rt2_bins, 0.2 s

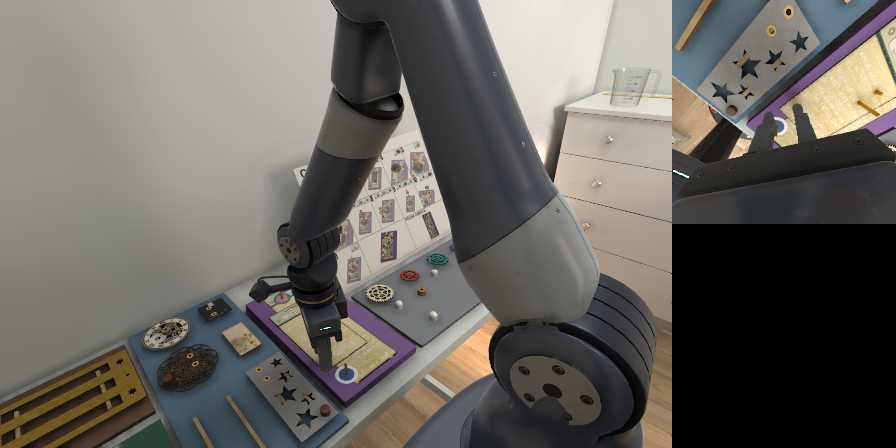R 382 58 53, 0 -1 -100, 92 -39 0, 28. Base. Camera -15 310 537, 71 -54 -46, -63 -77 -7

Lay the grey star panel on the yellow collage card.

0 110 142 131 129 127 173 189 128 128 128
